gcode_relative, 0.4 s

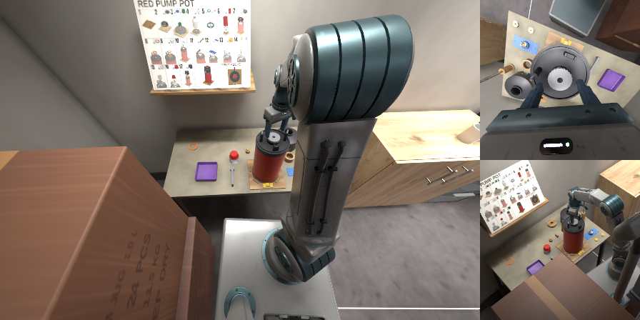R 493 24 1036, -1 0 -100, -50 86 0, 68. Base. Head 2 54. Camera -3 153 1512, 58 2 -81, 4 -100 0

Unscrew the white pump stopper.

G91 G1 X-0.6 Y0.0 Z-11.3
